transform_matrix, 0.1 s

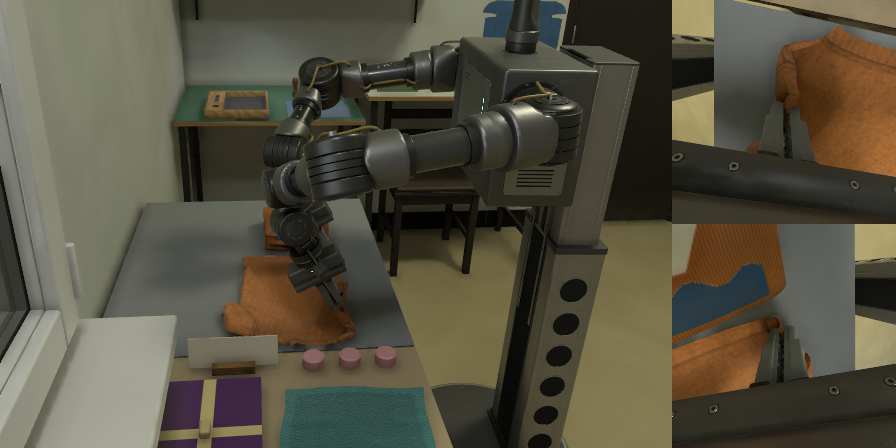R 427 -100 33, -49 -3 -87, -87 -5 49, 3. L 418 174 50, -45 -2 -89, 89 6 -45, 4. Base. Camera 496 1294 770, -6 -90 -43, -100 5 3
right matrix: 0.058 -0.872 -0.487 0.427 -0.998 -0.048 -0.033 -0.100 0.005 0.488 -0.873 0.033; gripper: 0.003
left matrix: -0.059 0.891 -0.451 0.418 0.998 0.056 -0.022 0.174 0.006 -0.451 -0.892 0.050; gripper: 0.004
base: 0.000 0.000 0.000

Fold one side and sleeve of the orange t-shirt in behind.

right matrix: 0.059 -0.826 -0.561 0.433 -0.998 -0.046 -0.037 -0.100 0.005 0.562 -0.827 0.029; gripper: 0.005
left matrix: -0.058 0.851 -0.522 0.431 0.998 0.054 -0.023 0.175 0.009 -0.523 -0.852 0.039; gripper: 0.000
base: 0.000 0.000 -0.001
